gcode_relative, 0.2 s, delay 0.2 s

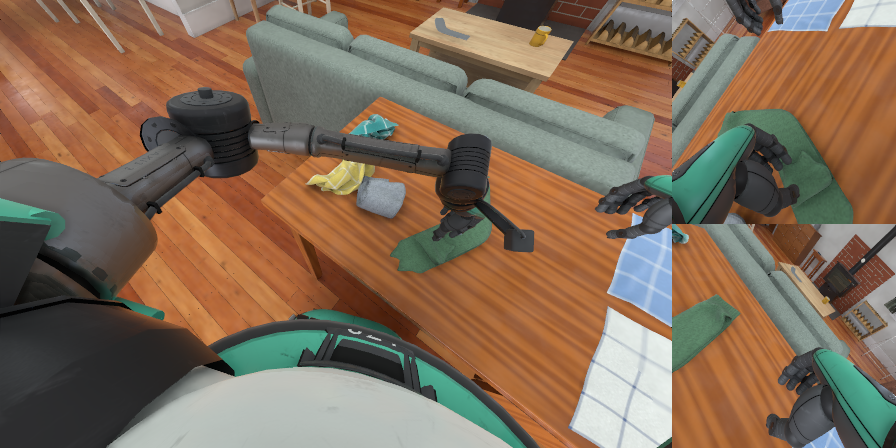R 445 -414 896, 1 0 -100, 100 0 1, 40, tips 15 19 124, 21 74 125, 4 74 125, -12 75 121, -28 77 109. L 372 -138 845, -14 16 -98, -61 76 21, 27, tips 15 -26 125, 21 -68 126, 4 -68 126, -13 -68 121, -28 -70 109. Base. Head 15 55. Camera 121 19 1277, 45 15 -88, 26 -97 -3

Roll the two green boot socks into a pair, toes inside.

T1 G91 G1 X0.0 Y0.0 Z0.0 A0.0 B0.0 C0.0 S39.5
T2 G91 G1 X-14.9 Y18.8 Z2.3 A-4.1 B-3.0 C0.1 S27.0
